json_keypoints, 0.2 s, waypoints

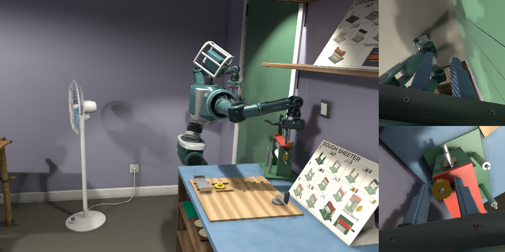R 323 -566 207, 1 0 -100, -90 43 -1, 36. L 329 357 319, 0 0 -100, 86 -52 -1, 27. Base. Camera -511 -1954 630, 20 95 -23, 98 -20 4
{"right": {"points": [322.1, -566.8, 327.3, 348.7, -578.6, 207.6, 298.1, -554.3, 207.1]}, "left": {"points": [329.5, 357.0, 438.6, 348.8, 345.4, 318.5, 309.0, 369.4, 318.8]}, "base": [0.0, 0.0, 0.000]}

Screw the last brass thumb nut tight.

{"right": {"points": [322.3, -566.7, 327.3, 349.2, -577.8, 207.6, 298.0, -554.7, 207.1]}, "left": {"points": [329.2, 357.2, 438.6, 348.5, 345.6, 318.4, 308.7, 369.6, 318.7]}, "base": [-0.3, 0.0, 0.000]}
